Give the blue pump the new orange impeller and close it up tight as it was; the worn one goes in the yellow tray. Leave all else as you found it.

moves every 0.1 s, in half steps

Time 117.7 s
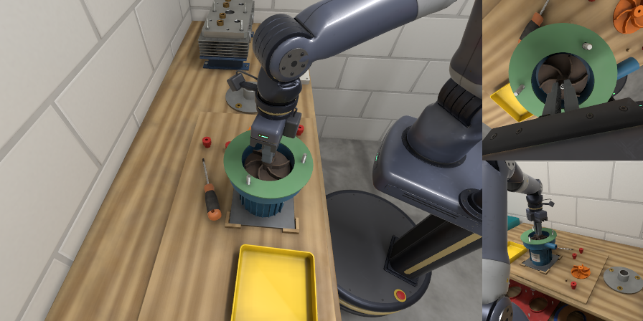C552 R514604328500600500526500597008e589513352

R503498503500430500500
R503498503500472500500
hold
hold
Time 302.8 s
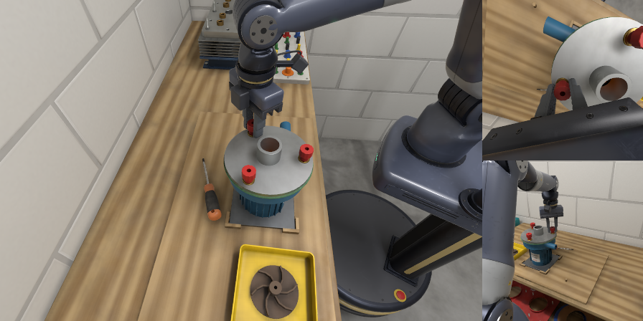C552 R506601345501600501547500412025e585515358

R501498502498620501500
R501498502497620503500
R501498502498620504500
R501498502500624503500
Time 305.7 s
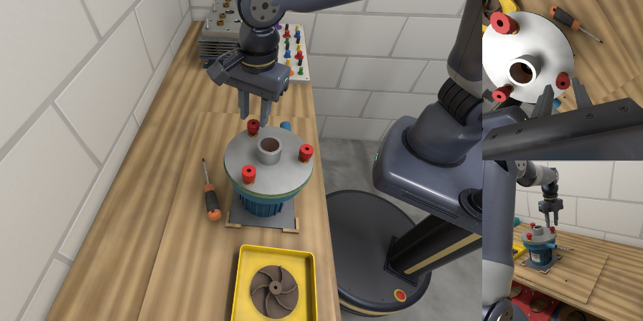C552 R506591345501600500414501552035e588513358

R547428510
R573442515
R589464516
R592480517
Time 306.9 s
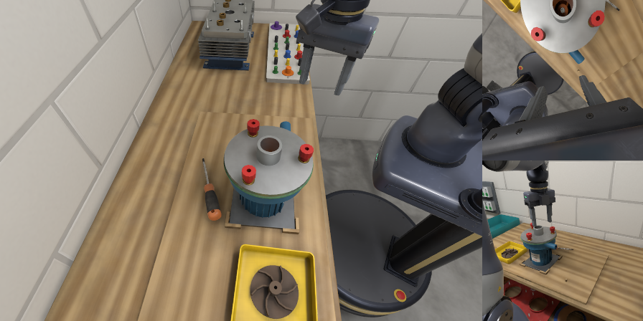C552 R538576351501600500414501552060e620501363

hold
hold
R500498503
hold
hold
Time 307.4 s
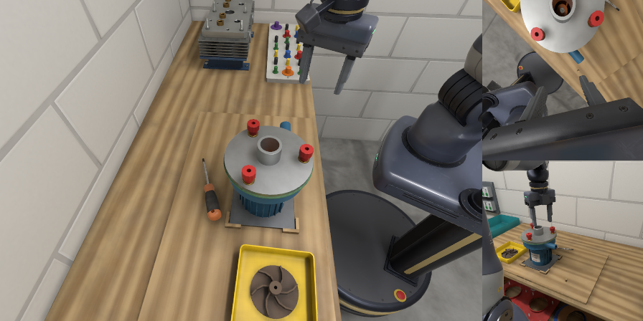C552 R538576351501600500414501552060e620501363

hold
hold
hold
hold
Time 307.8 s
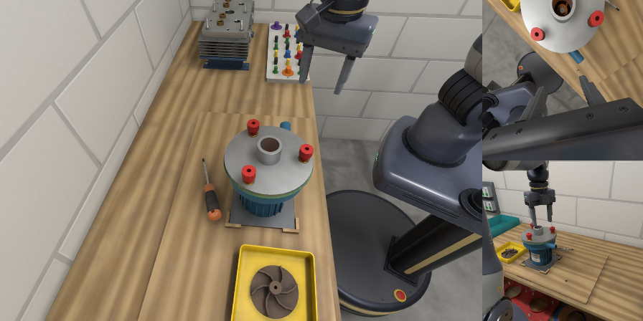C552 R538576351501600500414501552060e620501363

hold
hold
hold
hold
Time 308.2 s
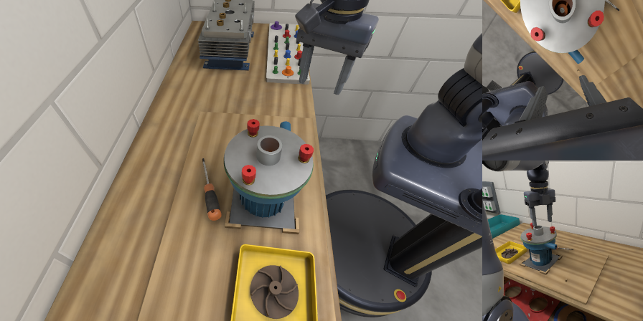C552 R538576351501600500414501552060e620501363

done
